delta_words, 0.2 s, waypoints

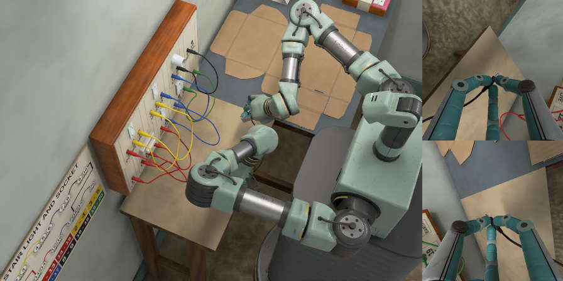R 122 1557 989, -42 82 40, 16 50 -85, 7, tips 0 -13 147, 11 4 144, -10 3 144. L 29 1557 691, -49 79 -37, -44 -60 -67, 7, tips 0 14 147, 11 -4 144, -9 -4 143. Base. Camera 1660, 0 87 49, 100 0 0

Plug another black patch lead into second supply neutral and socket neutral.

R right 9 up 30 near 1 tipnear 6 ccw 2 tipright 5 close 7t500500500i490499495m510499495 L right 18 up 21 away 21 tipaway 5 cw 9 tipright 1 close 7t500500500i493500497m508500496
